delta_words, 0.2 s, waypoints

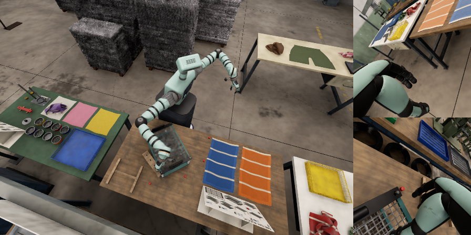R -90 1126 262, 14 98 14, -69 20 -70, 48, tips 13 -2 104, 13 81 105, 5 37 62. L 601 1074 1000, 0 100 0, -69 0 73, 40, tips 13 -13 105, 18 -66 105, 4 -65 105. Base. Camera 2125, 2 85 53, 100 -2 0

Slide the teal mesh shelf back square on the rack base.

R down 6 away 3 tipaway 1 cw 1 tipright 1 close 1t500500500i500499500m500500500 L open 1t500501500i500500500m500500500 B500500500
